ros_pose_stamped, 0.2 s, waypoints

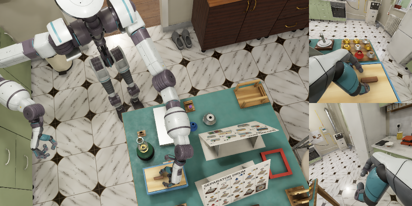R 509 -551 336, 65 30 -70, 41 -91 0, 11, tips 24 36 133, 26 81 136, 9 54 93. L 924 -52 145, -28 -52 -81, -96 20 20, 20, tips 30 -26 155, 31 -90 156, 7 -43 95. Base. Camera 1079 -92 1661, -37 14 -92, 48 87 -7
right_pose: {position: {x: 0.5087, y: -0.5508, z: 0.3358}, orientation: {x: -0.901, y: -0.194, z: -0.378, w: 0.083}}
right_gripper: {position: 0.0108}
right_thumb: {thumb_x: 0.0245, thumb_y: 0.0362, thumb_z: 0.1332}
right_index: {index_x: 0.0263, index_y: 0.0805, index_z: 0.1358}
right_middle: {middle_x: 0.0086, middle_y: 0.0543, middle_z: 0.0927}
left_pose: {position: {x: 0.9242, y: -0.0519, z: 0.1453}, orientation: {x: 0.621, y: -0.719, z: 0.111, w: 0.291}}
left_gripper: {position: 0.0197}
left_thumb: {thumb_x: 0.0300, thumb_y: -0.0264, thumb_z: 0.1549}
left_index: {index_x: 0.0312, index_y: -0.0901, index_z: 0.1556}
left_middle: {middle_x: 0.0075, middle_y: -0.0430, middle_z: 0.0954}
base: {forward: 0.0000, left: 0.0000, turn_left: 0.000}

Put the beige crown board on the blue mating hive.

right_pose: {position: {x: 0.5097, y: -0.5502, z: 0.3362}, orientation: {x: -0.901, y: -0.194, z: -0.379, w: 0.083}}
right_gripper: {position: 0.0113}
right_thumb: {thumb_x: 0.0244, thumb_y: 0.0362, thumb_z: 0.1332}
right_index: {index_x: 0.0265, index_y: 0.0800, index_z: 0.1359}
right_middle: {middle_x: 0.0086, middle_y: 0.0547, middle_z: 0.0930}
left_pose: {position: {x: 0.9212, y: -0.0489, z: 0.1729}, orientation: {x: 0.622, y: -0.718, z: 0.111, w: 0.292}}
left_gripper: {position: 0.0186}
left_thumb: {thumb_x: 0.0298, thumb_y: -0.0266, thumb_z: 0.1549}
left_index: {index_x: 0.0301, index_y: -0.0880, index_z: 0.1555}
left_middle: {middle_x: 0.0075, middle_y: -0.0426, middle_z: 0.0961}
base: {forward: -0.0007, left: 0.0001, turn_left: 0.000}
